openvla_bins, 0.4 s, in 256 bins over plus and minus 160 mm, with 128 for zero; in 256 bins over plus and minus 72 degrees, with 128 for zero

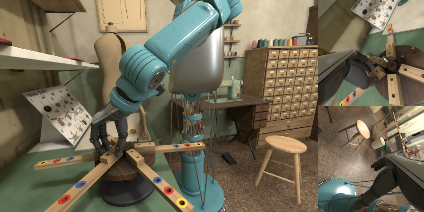R 279 23 1236, -4 100 -3, 98 3 -19, 96, tips 15 -12 123, 21 106 124, 4 106 125. L -117 112 372, 3 97 23, 94 6 -34, 17, tips 15 -32 123, 23 -64 125, 7 -64 125. Base. Camera 329, -5 -97 -24

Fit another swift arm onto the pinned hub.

128 128 128 128 128 128 255 128 128 128 128 128 128 128 128 128 129 138 130 127 128 128 5 128 128 128 128 128 128 128 128 128 128 128 128
